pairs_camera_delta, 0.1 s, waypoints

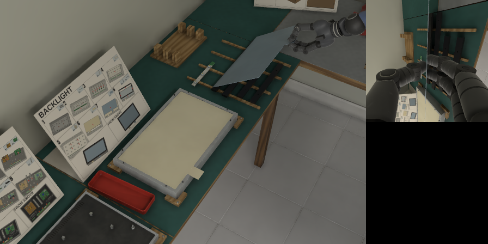R 448 -329 1815, -68 10 73, 49 80 35, 0, tips 0 -10 175, 15 7 177, -15 8 176. Base. Camera 1304, 0 -68 -74

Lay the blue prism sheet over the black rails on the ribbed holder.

position x=+5 y=+10 z=+7 rotation rx=+2.8 ry=-0.7 rz=-0.1 thumb thumb_x=+0 thumb_y=+28 thumb_z=-17 index index_x=+0 index_y=-21 index_z=-11 middle middle_x=+0 middle_y=-20 middle_z=-10 | base forward=-1 left=+0 turn_left=+0.0
